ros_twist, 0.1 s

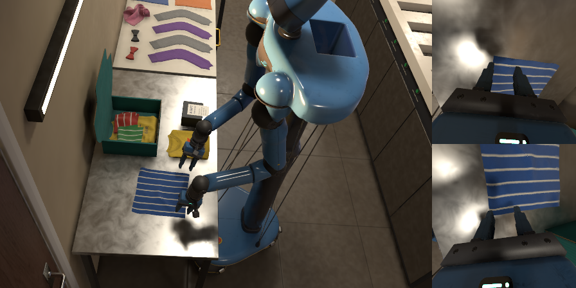R 322 43 65, 29 37 -88, 95 0 31, 43. L 323 272 59, 25 1 -97, 97 0 25, 43. Base. Camera 388 1124 1653, -11 -61 -79, -99 0 13

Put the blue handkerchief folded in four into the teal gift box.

right_twist: {linear: {x: 0.102, y: 0.016, z: 0.049}, angular: {x: -0.38, y: 0.41, z: -0.17}}
right_gripper: {position: 0.043}
left_twist: {linear: {x: 0.095, y: -0.002, z: 0.045}, angular: {x: -0.06, y: 0.27, z: 0.01}}
left_gripper: {position: 0.043}
cmd_vel: {linear: {x: 0.000, y: 0.000}, angular: {z: 0.00}}
